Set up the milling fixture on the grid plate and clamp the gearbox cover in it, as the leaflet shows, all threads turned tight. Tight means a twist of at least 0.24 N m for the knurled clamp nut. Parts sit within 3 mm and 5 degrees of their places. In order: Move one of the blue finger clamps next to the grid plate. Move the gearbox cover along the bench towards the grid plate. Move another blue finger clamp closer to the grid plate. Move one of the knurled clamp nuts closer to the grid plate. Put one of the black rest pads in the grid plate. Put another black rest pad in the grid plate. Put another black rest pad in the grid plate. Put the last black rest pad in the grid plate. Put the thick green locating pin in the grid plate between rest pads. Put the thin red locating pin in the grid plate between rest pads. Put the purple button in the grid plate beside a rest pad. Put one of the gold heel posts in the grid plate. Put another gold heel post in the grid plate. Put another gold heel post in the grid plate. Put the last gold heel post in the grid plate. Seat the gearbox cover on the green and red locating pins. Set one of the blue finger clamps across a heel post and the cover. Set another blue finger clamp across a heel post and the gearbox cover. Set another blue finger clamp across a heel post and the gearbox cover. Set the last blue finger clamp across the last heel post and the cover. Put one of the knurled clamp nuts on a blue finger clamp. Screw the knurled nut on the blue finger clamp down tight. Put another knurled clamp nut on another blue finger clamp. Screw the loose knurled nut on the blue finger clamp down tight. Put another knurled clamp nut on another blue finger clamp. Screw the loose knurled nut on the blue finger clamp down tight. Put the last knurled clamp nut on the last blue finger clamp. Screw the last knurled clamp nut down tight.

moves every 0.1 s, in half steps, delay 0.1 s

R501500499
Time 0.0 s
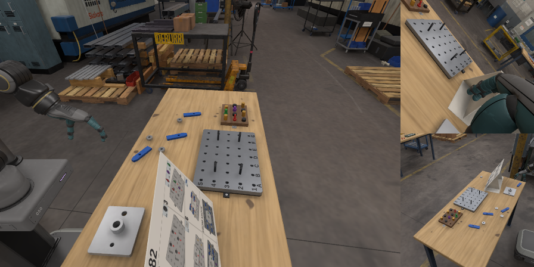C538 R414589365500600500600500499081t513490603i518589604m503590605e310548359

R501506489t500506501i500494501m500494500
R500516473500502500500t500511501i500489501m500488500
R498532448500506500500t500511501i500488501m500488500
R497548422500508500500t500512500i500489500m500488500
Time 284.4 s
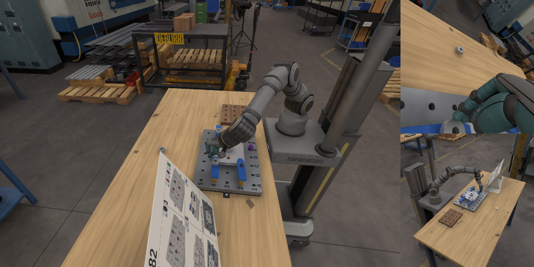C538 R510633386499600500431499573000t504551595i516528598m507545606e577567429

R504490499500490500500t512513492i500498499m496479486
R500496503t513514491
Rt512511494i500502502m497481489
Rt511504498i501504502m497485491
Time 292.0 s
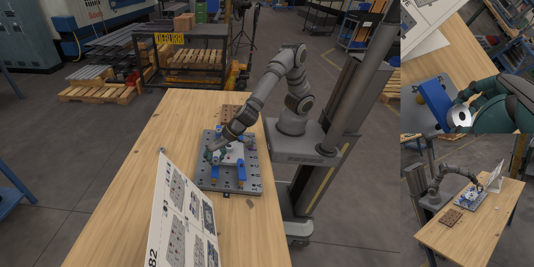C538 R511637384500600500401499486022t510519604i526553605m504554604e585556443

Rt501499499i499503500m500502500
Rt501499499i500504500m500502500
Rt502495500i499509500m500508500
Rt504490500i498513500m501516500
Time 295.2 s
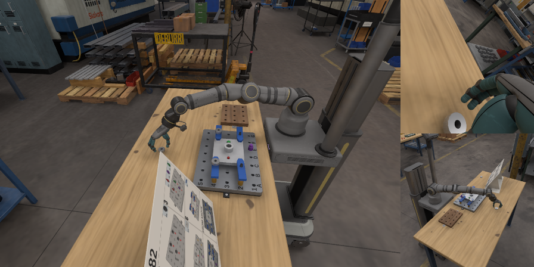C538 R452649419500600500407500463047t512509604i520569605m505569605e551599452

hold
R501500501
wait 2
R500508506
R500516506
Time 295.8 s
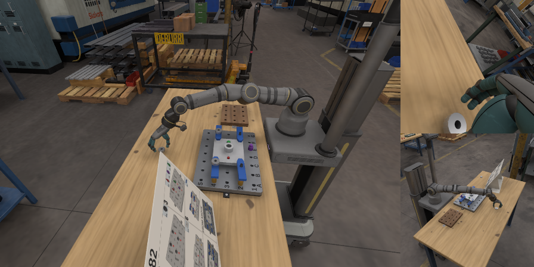C538 R452649419500600500407500462047t512509604i520569605m505569605e551599452

R500522508
R498522507
R500514506
hold
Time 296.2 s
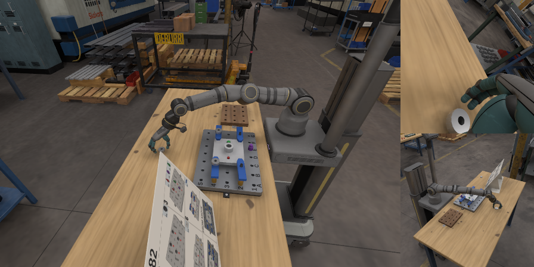C538 R452652420500600500407500462047t512509604i520569605m505569605e551600453

hold
Rt500503500i500497500m500498500
Rt500505500i500495500m500495500
Rt500505500i500495500
Rt500505500i500495500m500495500
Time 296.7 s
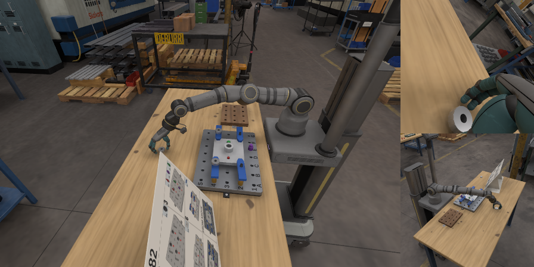C538 R452653420500600500407500462041t513512604i520565605m505566605e551601453

Rt500504500i500495500m500496500
Rt500504500i500495500m500496500
Rt500504500i500495500m500496500
Rt500504500i500495500m500496500
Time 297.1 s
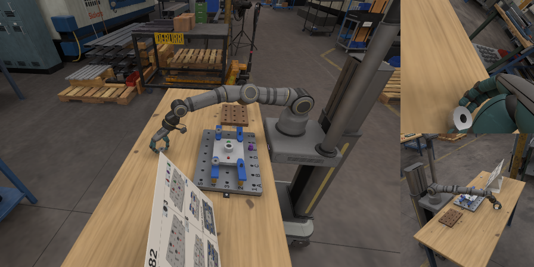C538 R452653420500600500407500462032t513516604i520560605m505561605e551601453

Rt500501500i500495500m500496500
Rt500499500i500501500m500496500
Rt500504499i500498499m500499499
Rt501509498i499497499m500499499
R501498501t501510498i499496499
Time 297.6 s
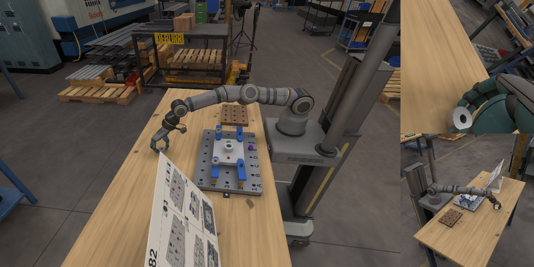C538 R452653420500600500407500462028t513517604i520558605m505557605e551601453

R503484500500496500500t501507499
R510468496500490500500m500497499
R529450487500478500500
R551444478500466500500t500507499
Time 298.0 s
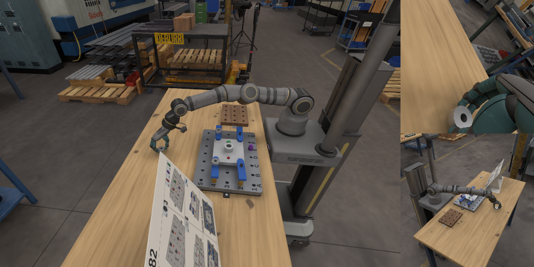C538 R453651420500600500408500460026t513519604i520557605m505558605e551600453

R571444468500458500500t500508499i500496499e525424558
R584450462500454500500t500509498i500495499
R591458458500452500500t500510498i499494499m500496499
R596464457500450500500
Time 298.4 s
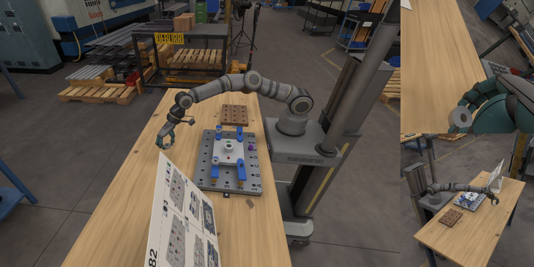C538 R462643415500600500418500442026t513519604i520557605m505558605e555588461

R597468455500450500500t501510498m500495499
R597472455499450499500
R597472455499452499500
R597474455499452499500
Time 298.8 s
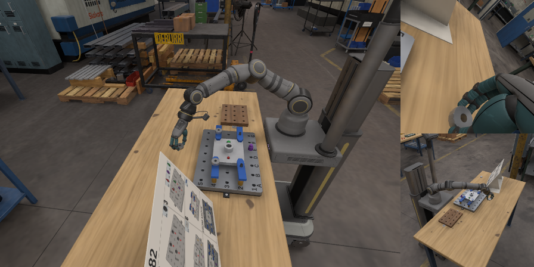C538 R478637408499600500438500422025t513519604i520557605m505558605e560579468

R597474455499452499500
R596474454500450500500
R596474454500450500500
R596474454500450500500e509494513
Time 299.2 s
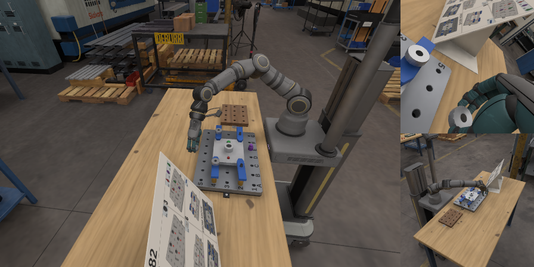C538 R494633400500600500462500408025t513519604i520557605m505558605e564575472

R597474455499452499500e505498512
R596476457499452499500
R596476457499452499500
R597478455501452499500
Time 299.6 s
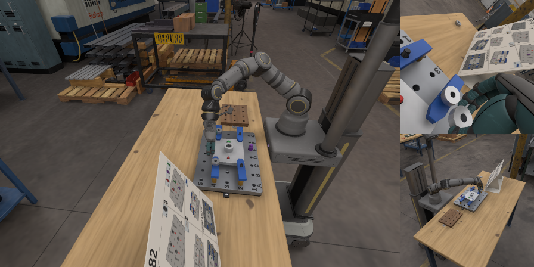C538 R512629392499600500493500400025t513519604i520557605m505558605e565574474

R597482455501452499500
R596490454500452500500
R587504459499454499500
R574518465499460499500
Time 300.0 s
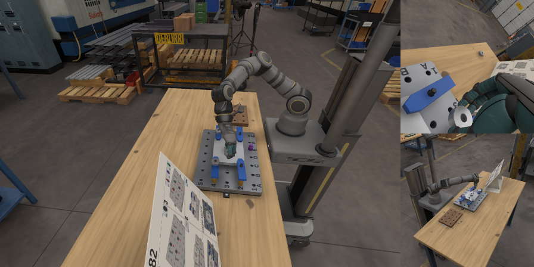C538 R526626385499600500517500401025t513519604i520557605m505558605e565573473

R551528478499470499500
R529534487500480500500
R511526498
hold
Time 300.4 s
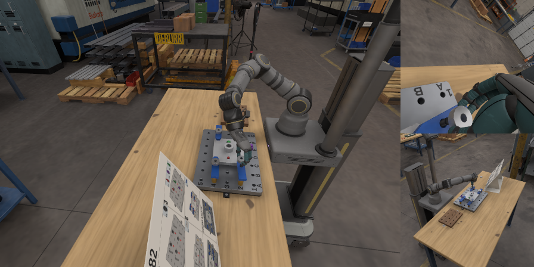C538 R536630380500600500536500407025t513519604i520557605m505558605e563576471

hold
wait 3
R503498503
R503500503
R503504503
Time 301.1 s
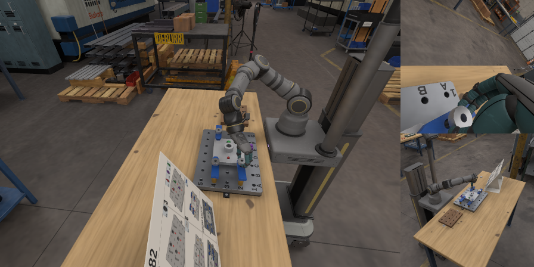C538 R537632380500600500537500407025t513519604i520557605m505558605e563576471

R500510503
R500512503
R500512503
R501508501
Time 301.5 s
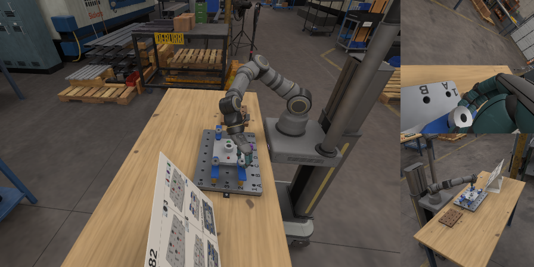C538 R537634380500600500537500407025t513519604i520557605m505558605e562577471

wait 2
Rt500508499i500495499m500496499
Rt500503500i500499500m500499500
Rt500499500i500501500m500501500
R499502501t500499500i500502500m500502500
Rt500498500i500502500m500502500
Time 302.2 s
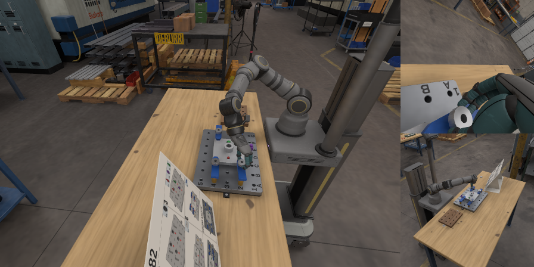C538 R537635380500600500537500407028t512518605i520558606m505558605e562577471

Rt500498500i500503500m500503500
Rt500495500i500507500m500506500
Rt500496500
hold
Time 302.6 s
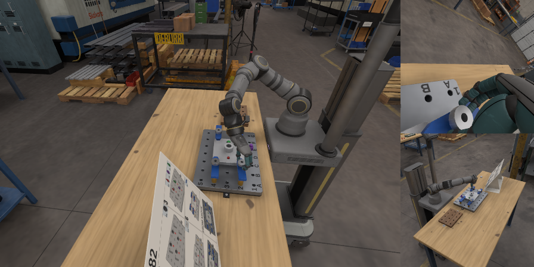C538 R537635380500600500537500407036t512514605i520563606m505563605e562577471

Rt500499500
R500498500
R502498490
R508498479
R522500480
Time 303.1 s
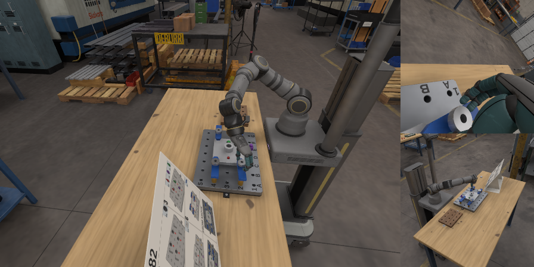C538 R537635379500600500537500407040t512513605i520566606m505565605e562577471

R536500486
R542500475t501505500
R536500459t503509500
R512500448t502512500
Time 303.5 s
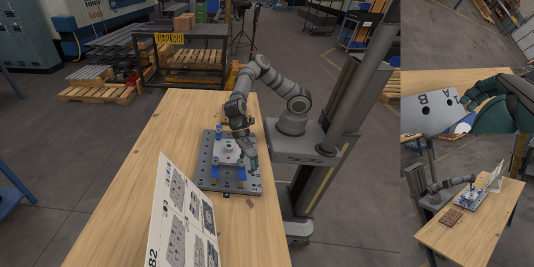C538 R542635376500600500537500407049t513504605i520566606m505565605e563576469

R487500447t498514499
R462500467t495511499
R449500492t494506499
R455500522t498498500
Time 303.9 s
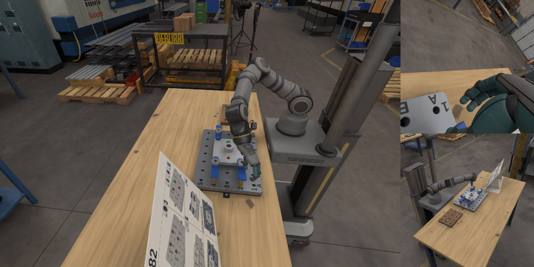C538 R539635368500600500537500407034t513518604i520566606m505565605e560578462

R467498544t499495501e496514528
R492500553t500494501
R514500555t502492501
R538500536t504492501
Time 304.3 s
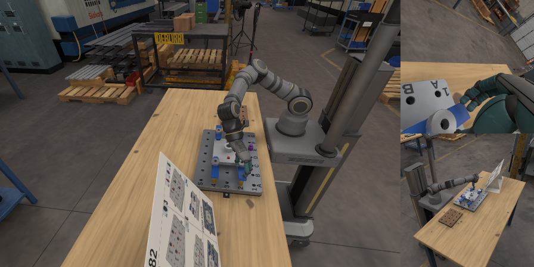C538 R535635374500600500537500407036t509517604i520566606m505565605e560579465

R552500512t507495500
R550498481t508499500
R539498459t508505500
R514498447t505509500
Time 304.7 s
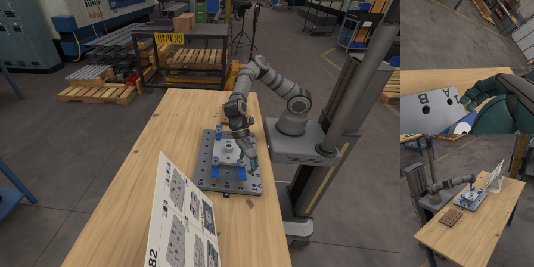C538 R542635376499600500537500407050t514503604i520566606m505565605e562576470

R488500448t500512500
R465500467t497511500
R451502490t495508500
R452502522t493503500
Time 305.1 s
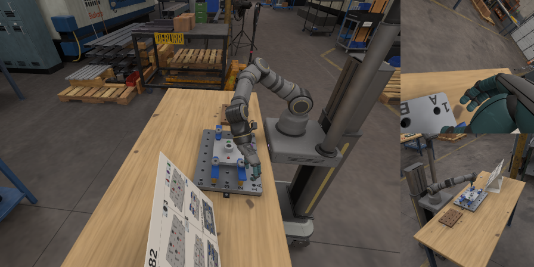C538 R539635368500600500537500407035t520518604i520566606m505565605e560578462

R464502544t492500500
R489502556t492495500
R513502556t496490501
R536500537t500488501
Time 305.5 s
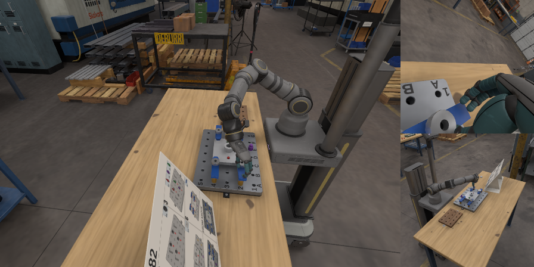C538 R535636375499600500537500407033t506520603i520566606m505565605e561578467

R552500512t505490502
R552498483t509495501
R542498460t511502501
R517500447t510509501
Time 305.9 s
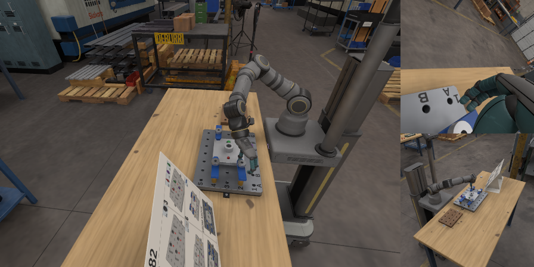C538 R542636376499600500537500407052t509500604i520566606m505565605e563576469

R491500446t504514500
R463500466t498515500
R448500490t496511500
R452502522t494506500
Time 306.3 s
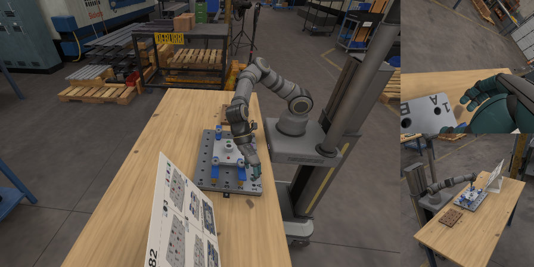C538 R540636368500600500537500407035t520517604i520566606m505565605e560578462

R464502544t492501500
R487502555t492496500
R507502556t495490501e509496549
R516502542t499486502
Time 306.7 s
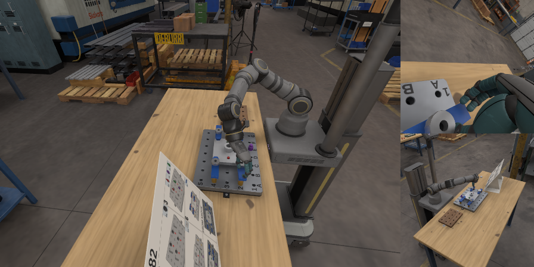C538 R535636374499600500537500407028t508525603i520566606m505565605e560578465

R517500525t505487502
Rt508491501
Rt508496500
hold
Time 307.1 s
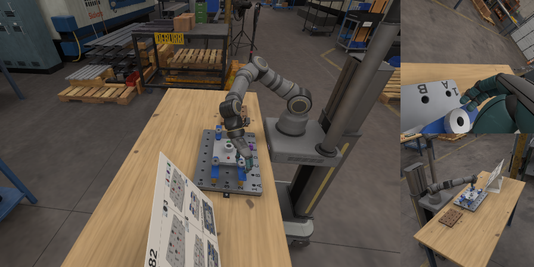C538 R537636378500600500537500407043t510509604i520566606m505565605e561578470

Rt503501500
R510500499t500504500
R527500497t499504500
R539498486
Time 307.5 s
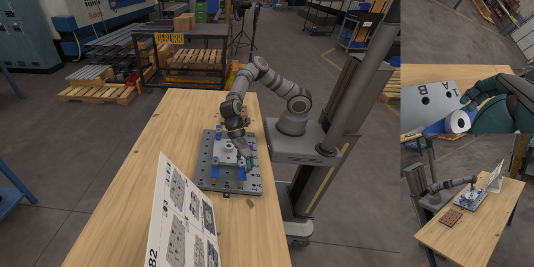C538 R538636378500600500537500407044t514509604i520566606m505565605e561578470

R541498471t500506500
R526498455t500508500
R505500446t499511500
R480500454499500499500t496511500
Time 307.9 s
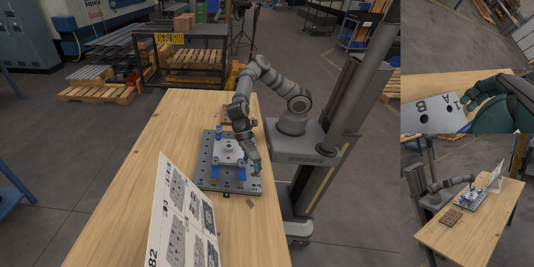C538 R544636373500600500537500407044t517508605i520566606m505565605e562576468

R460500471t494508499
R453500496t495504499
R457500521t498499500
R468500539t501496500
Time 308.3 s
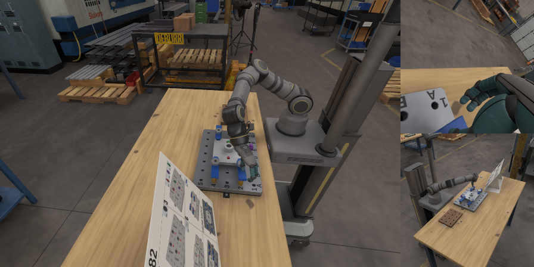C538 R538636369501600500537500407034t511518604i520566606m505565605e560578462

R488500552t501495501
R509500551t502494501
R532500541t504492501
R547498519
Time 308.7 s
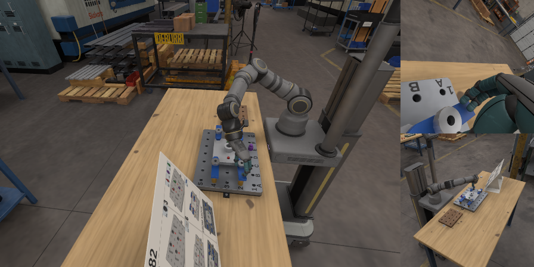C538 R536636377500600499537499407041t507512604i520566606m505565605e561578469

R553498493t509498500
R543498470t508503500
R526498452t506506500
R504500448t502509500
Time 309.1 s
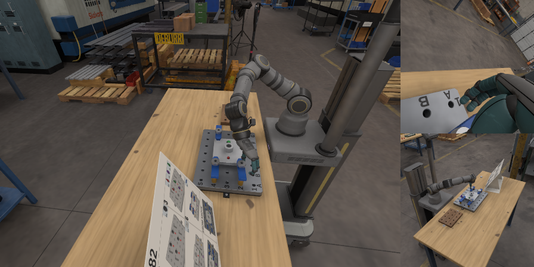C538 R543636374500600500537500407046t518506605i520566606m505565605e562575468

R478500455t498509500
R460500477t496506500
R450500499t494504500
R455500513t494501500
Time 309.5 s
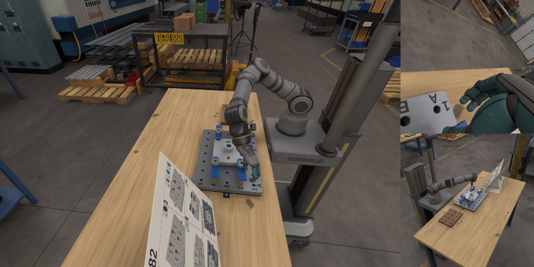C538 R540636368501600500537500407036t518517604i520566606m505565605e560577462

R463498509t493497500
R474498516t494494500
R483498535t498495500
R497498554t501497500
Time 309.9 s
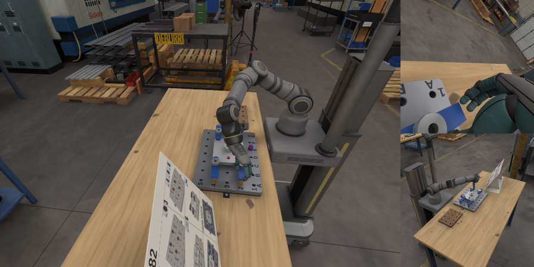C538 R534636371500600500537500407038t511515604i520566606m505565605e559580462

R517500560e516490556
R527500548
R523500531
hold
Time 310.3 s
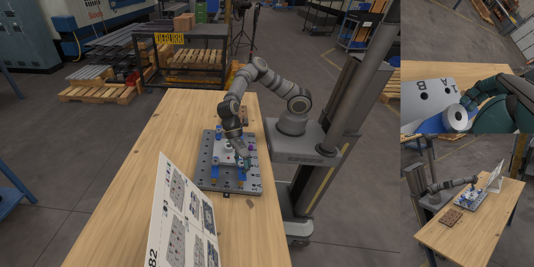C538 R536636379500600499537499407040t512513604i520566606m505565605e561578469

hold
hold
hold
R502498490
R508498482
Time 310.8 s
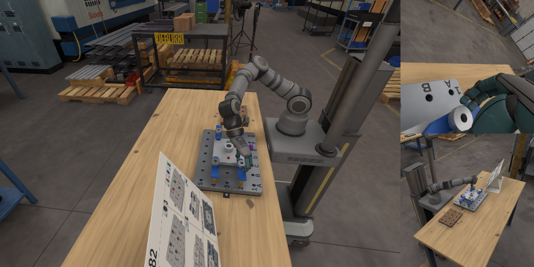C538 R537636380500600500537500407040t513513604i520566606m505565605e562578471

R521498484
R533500492
R539500484
R537500469t502507500
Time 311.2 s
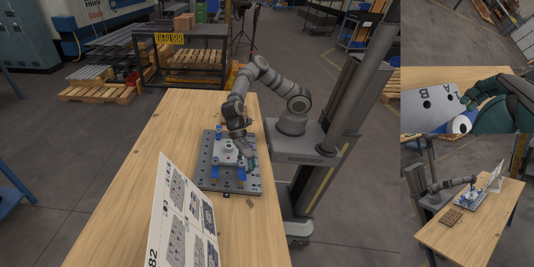C538 R541636377500600500537500407047t512506604i520566606m505565605e562576470

R522498456t502510500
R504500448t499512500
R479500457t497511500
R463500471t495507499
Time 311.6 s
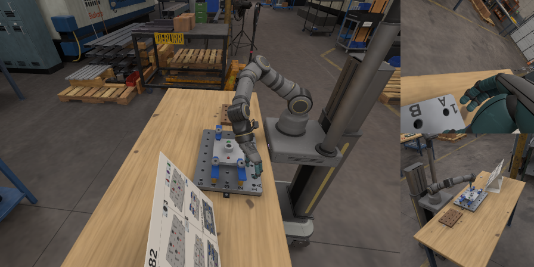C538 R543636370500600500537500407037t515516605i520566606m505565605e561576464

R456500496t497502500
R457498512t499497500
R464498514t500495500
R473496509t500495500
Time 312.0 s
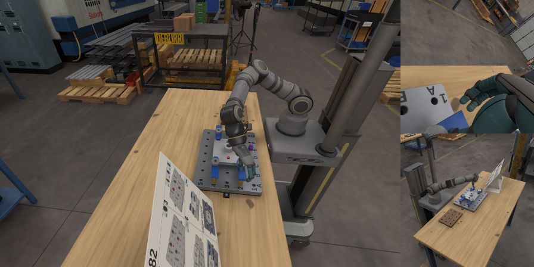C538 R537636369501600500537499407035t512517604i520566606m505565605e559579462

R480496523
R488498543
R507500558
R524500556
